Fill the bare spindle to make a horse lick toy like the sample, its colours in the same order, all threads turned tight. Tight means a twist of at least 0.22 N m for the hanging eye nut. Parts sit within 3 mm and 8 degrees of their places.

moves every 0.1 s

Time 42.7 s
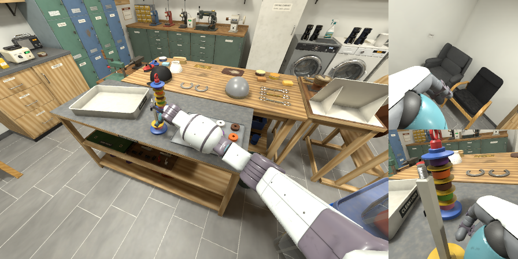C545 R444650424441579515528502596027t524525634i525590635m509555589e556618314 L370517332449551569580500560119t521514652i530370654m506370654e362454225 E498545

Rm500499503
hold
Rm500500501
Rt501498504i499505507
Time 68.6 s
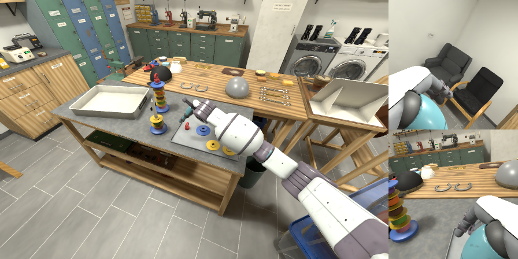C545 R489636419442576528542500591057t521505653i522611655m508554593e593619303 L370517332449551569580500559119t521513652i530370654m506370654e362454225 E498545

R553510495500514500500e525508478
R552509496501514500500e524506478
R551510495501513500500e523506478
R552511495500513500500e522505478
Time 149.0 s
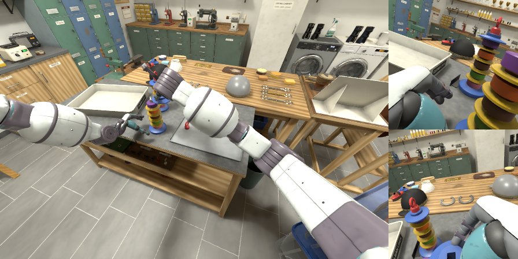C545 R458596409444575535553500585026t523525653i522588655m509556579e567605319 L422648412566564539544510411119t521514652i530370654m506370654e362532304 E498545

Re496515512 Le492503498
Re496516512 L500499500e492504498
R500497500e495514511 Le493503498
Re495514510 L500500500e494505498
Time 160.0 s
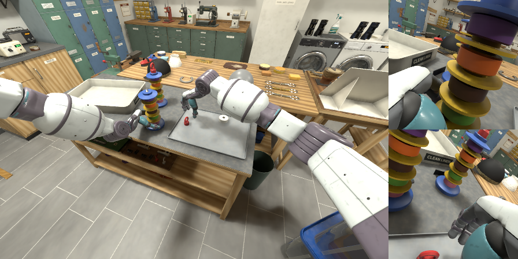C544 R493628419500600500446500584064t521516653i534600655m509600655e590587321 L439640413566563540543512411087t527495654i530389655m508387654e372526310 E498545

R492509500t500505500i500495500m500495500e498500501 Lt485502499m493505502
R486517497i500495500 Lt492499500m496502501
R484521496t500505500i500495500m500495500 Lt495494500i500503500m498503500
R487523497t500504500i500494500m500495500 Lt496491500i500506500m498504500
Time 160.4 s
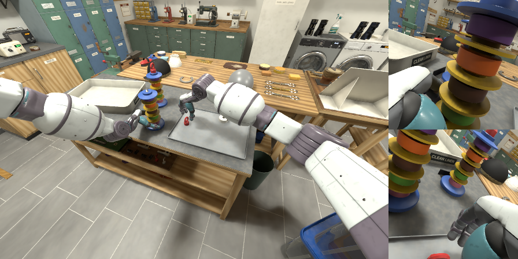C544 R489632417500600500446500584055t521520653i534595655m509596655e588589321 L439640413566563540543512411086t526495654i530389655m508387654e372526310 E498545

R493522500t500504500i500494500m500495500 Lt495491500
R497520503t500504500i500494500m500495500 Lt494494500i500502500m496505501
R499520504t500504500i500494500m500495500 Lt493497500i500498500m496504501
R499519503t500504500i500494500m500495500 Lt493499500i500497500m496504501
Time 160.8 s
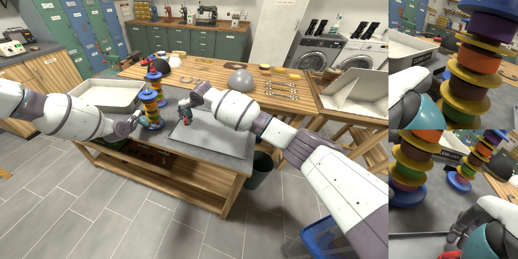C544 R486641416500600500446500584043t522525654i534587655m509589655e586593319 L439641413566563540543512410083t528493654i530394655m510386654e372526310 E498545

R500512503t500505500i500494500m500495500 Lt493500500i500496500m496503501
Rt500505500i500494500m500495500 Lt493501500
Rt500505500i500494500m500495500 Li500498500
R499503503t500505500i500494500m500495500 Lt493500500m496503501
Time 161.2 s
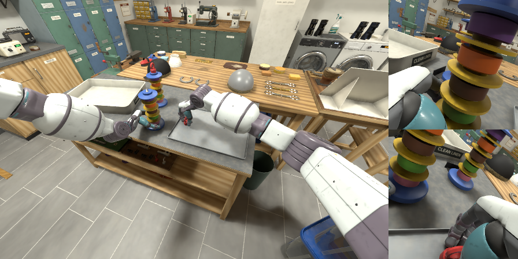C544 R487643416500600500446500584030t522530654i534580655m509582655e586594319 L439641413566563540543512410085t529494653i530390655m510386653e372526310 E498545

Rt499506500i500494500m500495500
Rt500501500i500499500m500495500 Lm496504501
Rm500495500
Rm500495500 Lt493500500
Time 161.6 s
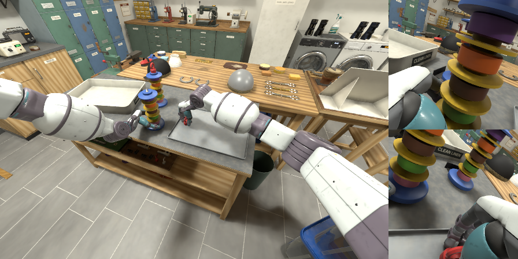C544 R487643416500600501446500584026t521531654i534578655m509577655e586594319 L439641413566563540543512410086t529494653i530390655m510386653e372526310 E498545

Rt500505499i499496499m500500499
Rt500512497i499493498m500498498
Rt501517496i499491497m500496497 Lm496503501
Rm500494498
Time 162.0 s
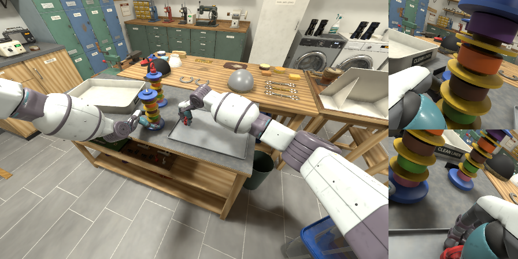C544 R487643416500600500446500584024t521533653i534577655m509576654e586594319 L439641413566563540543512410086t529494653i530390655m510386653e372526310 E498545

Lt493500500
Rt502515497
Ri498491498
Rt502516497
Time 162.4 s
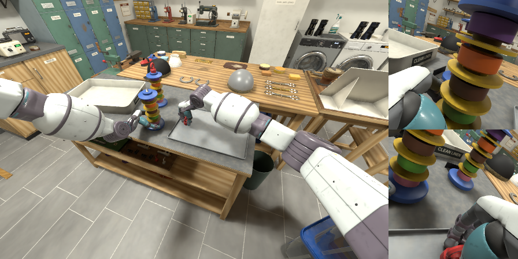C544 R487643416500600500446500584023t520533653i534577655m509576654e586594319 L439641413566563540543512410086t529494653i530390655m510386653e372526310 E498545

R500504504t502516496
R499505505m500493497
R499506505t503517496i498490497
Rm499493497
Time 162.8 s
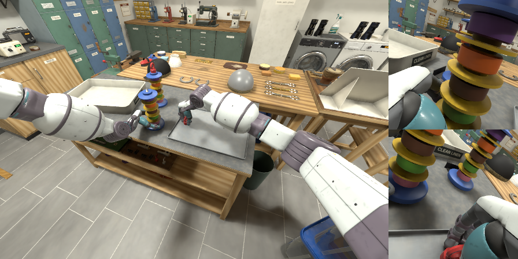C544 R486644417500600501446499584022t521534653i534577655m509576654e585594319 L439641413566563540543512411086t529494653i530390655m510386653e372526310 E498545

Rt503519495i498489496m499492497
hold
hold
R500498503m500493497
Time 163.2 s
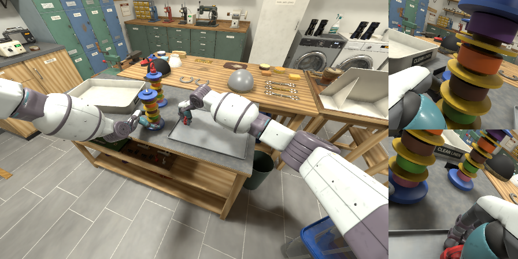C544 R486644417500600501446499584022t521534653i534577655m509575654e585594319 L439641413566563540543512410086t529494653i530390655m510386653e372526310 E498545

R500487503
R499476504e503485506
R497470504
R493467505499498500500
